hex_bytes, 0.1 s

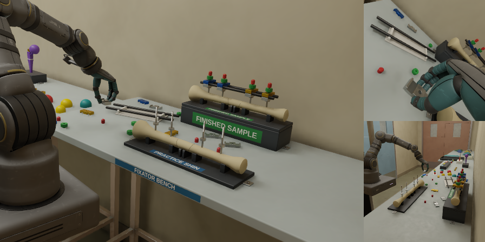R -231 312 1136, -1 100 0, 77 0 64, 18, tips 13 23 104, 20 54 105, 5 54 105. Base. Camera 423, 2 31 95, 100 -7 0

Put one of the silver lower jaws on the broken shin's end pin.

6F68647AE7FF7FB8E2F52800800800800800800800800800800800800
